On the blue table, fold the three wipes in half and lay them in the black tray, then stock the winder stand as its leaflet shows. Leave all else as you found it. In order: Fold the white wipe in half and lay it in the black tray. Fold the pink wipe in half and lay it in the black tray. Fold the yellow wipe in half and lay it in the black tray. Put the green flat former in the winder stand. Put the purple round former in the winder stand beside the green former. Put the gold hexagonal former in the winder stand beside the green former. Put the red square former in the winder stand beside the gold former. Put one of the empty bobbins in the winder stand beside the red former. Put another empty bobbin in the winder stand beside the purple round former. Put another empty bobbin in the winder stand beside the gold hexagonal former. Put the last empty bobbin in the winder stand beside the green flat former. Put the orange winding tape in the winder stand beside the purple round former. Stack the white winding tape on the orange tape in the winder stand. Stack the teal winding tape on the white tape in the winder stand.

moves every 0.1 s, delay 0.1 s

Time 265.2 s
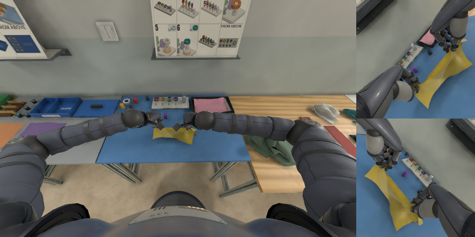C552 R512638335498600501471498596000t515542625i522555627m504557624r488548622l472550609e600587294 L472638336502600501466502406000t515451621i523442626m504442624r488448622l472445609e387590281 E500552

R501481502500499500500 L500481499
R501483502500499500500 L500482499
R500484502500498500500 L499484499
R500488501 L499488500500499500500
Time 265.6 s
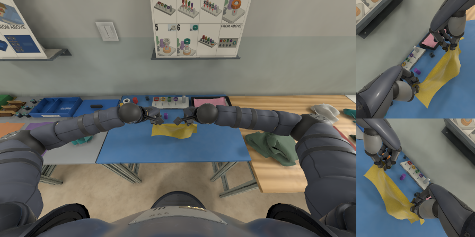C552 R513630336498600501469498595000t515542625i522555627m504557624r488548622l472550609e601582295 L472630336502600501466502406000t515451621i523442626m504442624r488448622l472445609e386585283 E500552

R500492501 L499492500
R501496500 L500496499
hold
L500500500
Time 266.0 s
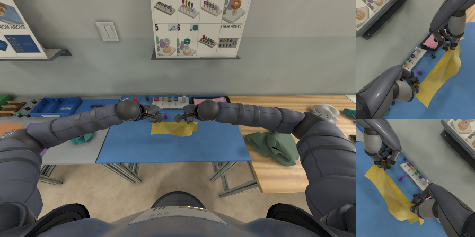C552 R513627336498600501468498595000t515542625i522555627m504557624r488548622l472550609e601580296 L471627336502600501467502405000t515451621i523442626m504442624r488448622l472445609e386584284 E500552

hold
hold
hold
R500500500
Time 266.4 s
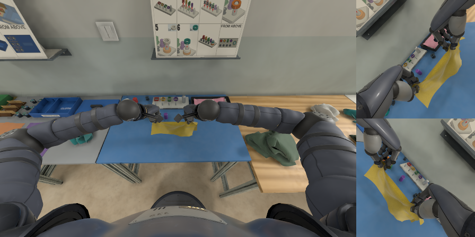C552 R513627336498600501468498595000t515542625i522555627m504557624r488548622l472550609e601580296 L471627336502600501467502405000t515451621i523442626m504442624r488448622l472445609e386584284 E500552

hold
hold
R504498502 L504498502
R510496505 L510496505501500500500
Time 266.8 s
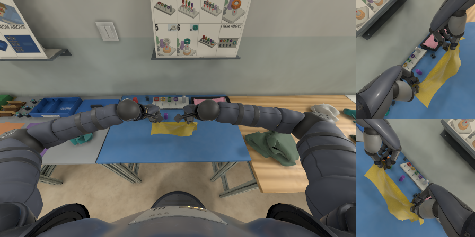C552 R513627336498600501468498595000t515542625i522555627m504557624r488548622l472550609e601580296 L472627336502600501467502405000t515451621i523442626m504442624r488448622l472445609e386584284 E500552

R517493509502500500500 L516493508502500500500
R521491512 L521491510502500500500
R524491513502500500500 L524490512502500500500
R524491513503500500500e519489488 L524491512503500500500
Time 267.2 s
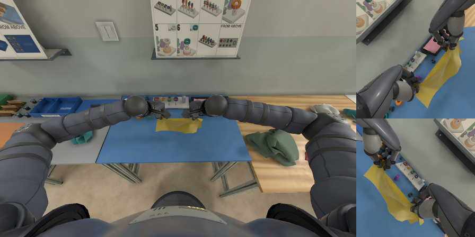C552 R521624341498600503468496595000t515542625i522555627m504557624r488548622l472550609e606577293 L479623340502600504467504406000t515451621i523442626m504442624r488448622l472445609e392585289 E500552

R524492513503499500500 L523493512503500500500
R524494513502499500500 L523494512
R524496513502499500500 L525496512502500500500
R525498514502499500500 L525498512503499500500e524499514
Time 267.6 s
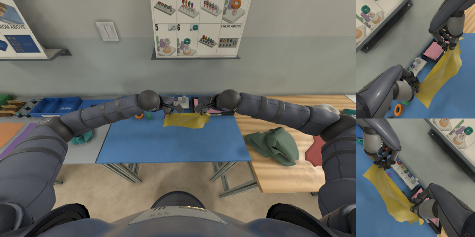C552 R531621347498600507467493594000t515542625i522555627m504557624r488548622l472550609e614573288 L490620346502600507467507406000t515451621i523442626m504442624r488448622l472445609e402586296 E500552

R525499514502499501500 L525499512503499500500
R525499513503500501500 L525499512503499500500
R525500513503500500500 L524499512503499500500
R525500513502499500500 L524499512502499500500
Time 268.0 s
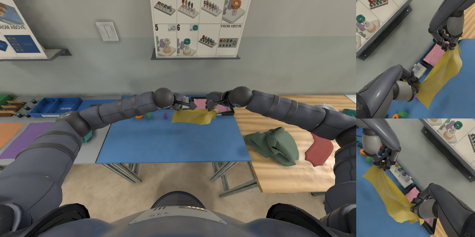C552 R543620353498599511466489594000t515542625i522555627m504557624r488548622l472550609e619572282 L501620351502599511469511406000t515451621i523442626m504442624r488448622l472445609e413586302 E500552

R525499513502499500500 L525499512502499500500
R526499514503499500500 L525499512503499500500
R526499514 L525499512503499500500
R525499513502499500500e506493493 L525499512503499500500e525496507
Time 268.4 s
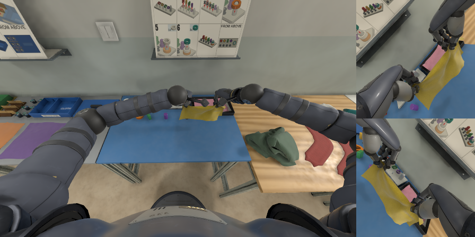C552 R554620359497599514465486592000t515542625i522555627m504557624r488548622l472550609e624570276 L512620357501599514470514406000t515451621i523442626m504442624r488448622l472445609e425586306 E500552

R525499514503499500500 L524499513503499500500
R524499514 L524499513
R523500512502500500500 L523499511502500500500
R521499511503499500500 L521499510503499500500
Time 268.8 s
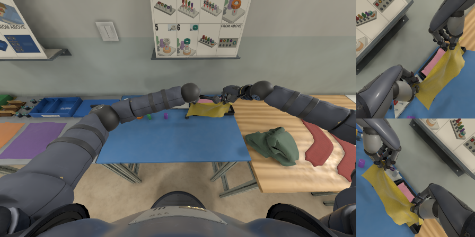C552 R565620365497598517464483592000t515542625i522555627m504557624r488548622l472550609e626568274 L524619363501599517471516406000t515451621i523442626m504442624r488448622l472445609e437585308 E500552

R517499509 L517500508
R512499506501500500500 L511500505
R506500503 L505499503501500500500
L501499501
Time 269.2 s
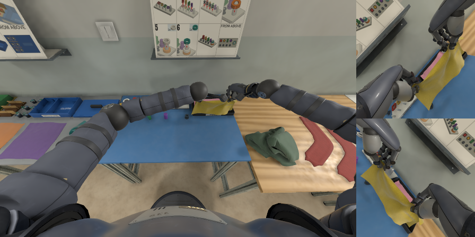C552 R571619369497598520463481591000t515542625i522555627m504557624r488548622l472550609e627567272 L530619366500598519472518406000t515451621i523442626m504442624r488448622l472445609e445584309 E500552

R500500500
hold
hold
hold
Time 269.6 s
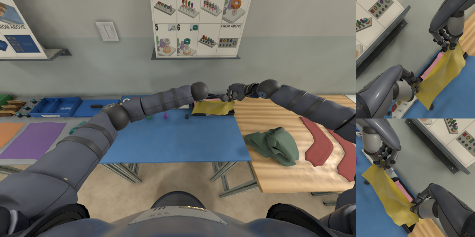C552 R572619369497598520463481591000t515542625i522555627m504557624r488548622l472550609e627567272 L530619366500598520472519406000t515451621i523442626m504442624r488448622l472445609e446584309 E500552

hold
hold
hold
hold
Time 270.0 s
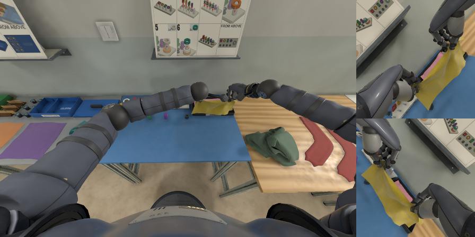C552 R572620369497598520463481591000t515542625i522555627m504557624r488548622l472550609e627567272 L530619366500598520472519406000t515451621i523442626m504442624r488448622l472445609e446584309 E500552

L500500500
hold
B504500499
B516500497
B531500493
B543499489
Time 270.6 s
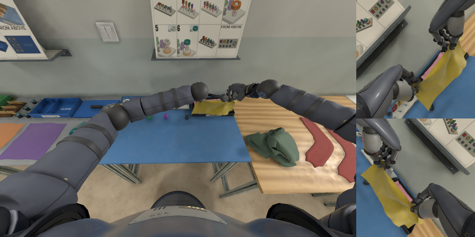C552 R572619370497598520463480591000t515542625i522555627m504557624r488548622l472550609e627568274 L530618367500598520472520406000t515451621i523442626m504442624r488448622l472445609e446584311 E500552

B551499487
B554499488
B552499489
B544499490
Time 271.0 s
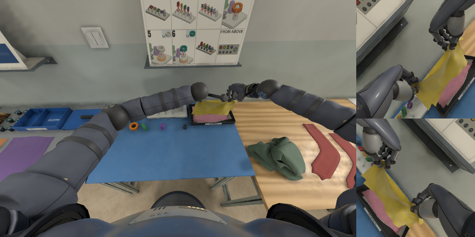C553 R572620369497598519463481591000t515542625i522555627m504557624r488548622l472550609e627567271 L530619366500598520472519406000t515451621i523442626m504442624r488448622l472445609e446584308 E500552

B533499494
B519500498
hold
hold
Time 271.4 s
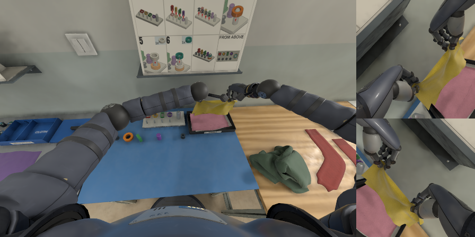C553 R572620369497598519463481591000t515542625i522555627m504557624r488548622l472550609e627567270 L530620366500598519472518406000t515451621i523442626m504442624r488448622l472445609e446584307 E500552

hold
hold
hold
R500501502
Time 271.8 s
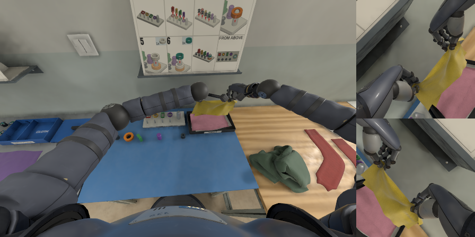C552 R572619369497598520463481591000t515542625i522555627m504557624r488548622l472550609e627567272 L530619367500598520472519406000t515451621i523442626m504442624r488448622l472445609e446584310 E500552

hold
hold
hold
hold
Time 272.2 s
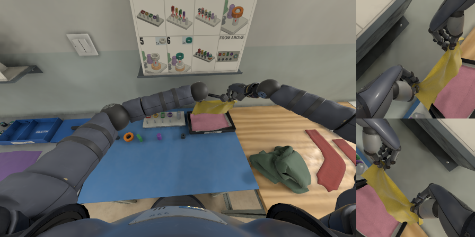C552 R572619369497598520463481591000t515542625i522555627m504557624r488548622l472550609e627567272 L530619366500598520472519406000t515451621i523442626m504442624r488448622l472445609e446584309 E500552

hold
hold
hold
hold
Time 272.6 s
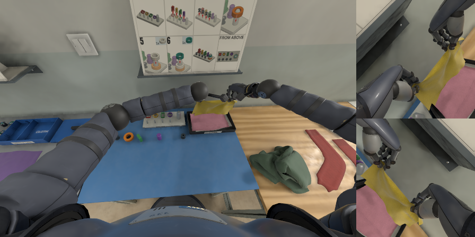C553 R572619369497598519463481591000t515542625i522555627m504557624r488548622l472550609e627567272 L530619366500598520472519406000t515451621i523442626m504442624r488448622l472445609e446584309 E500552

R500501502 L500501502
R499503505 L499503505
R499504508 L499505508
R499505510 L499505510
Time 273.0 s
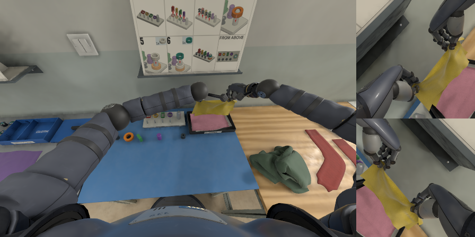C552 R572620370497598520463481591000t515542625i522555627m504557624r488548622l472550609e626568273 L530620367500598520472519406000t515451621i523442626m504442624r488448622l472445609e446584309 E500552

R499505510 L499505510
R499505510 L499506510
R499505510 L499506510
R500506510501500500500 L499505510
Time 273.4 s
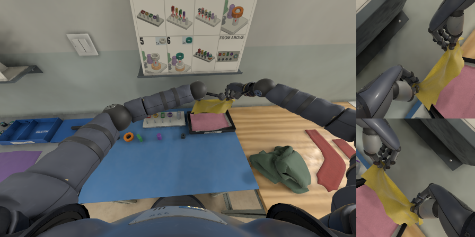C552 R571622375497598519463481591000t515542625i522555627m504557624r488548622l472550609e624569276 L530622372500598520472519406000t515451621i523442626m504442624r488448622l472445609e447584309 E500552

R500506510 L499506510
R499506509 L499507509501500500500
R499507508 L499508508
R499508508 L499508508
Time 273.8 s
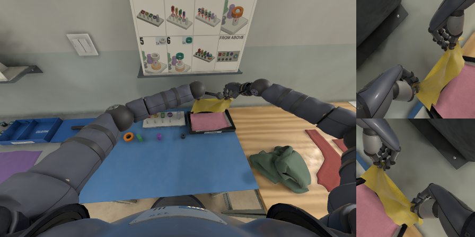C552 R571625379497598520463480591000t515542625i522555627m504557624r488548622l472550609e621571279 L530625376500598520472519406000t515451621i523442626m504442624r488448622l472445609e449585308 E500552

R500509507 L499509507
R500509506 L499509506
R499510504 L500510504e502499500
R500511501 L500511501e501497501
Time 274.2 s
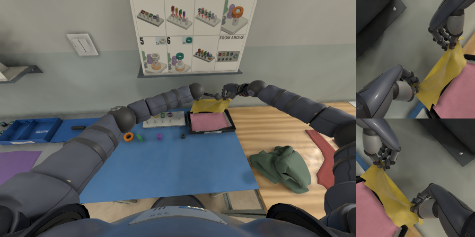C552 R571629382497598520463480591000t515542625i522555627m504557624r488548622l472550609e619573282 L529629380500598520472519406000t515451621i523442626m504442624r488448622l472445609e451586308 E500552

R501510498 L500509498
R500508495 L500507495
R500506491 L500507491
R501504490 L500505489
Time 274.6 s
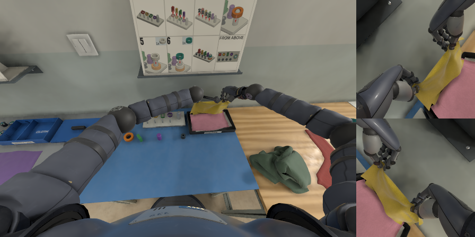C552 R571634382497598520463480591000t515542625i522555627m504557624r488548622l472550609e619575282 L530634379500598520472520406000t515451621i523442626m504442624r488448622l472445609e451586308 E500552

R501503490 L500504490
R500503491 L500503491
R500503493 L500503493
R501502495 L500502496
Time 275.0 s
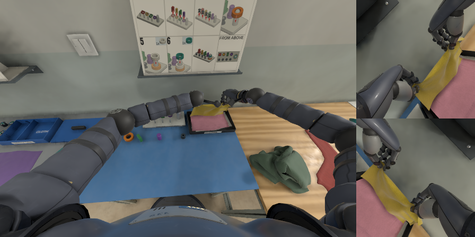C552 R571636378497598520463480591000t515542625i522555627m504557624r488548622l472550609e621575279 L530636375500598521472520406000t515451621i523442626m504442624r488448622l472445609e449589307 E500552

L500501498
hold
hold
hold
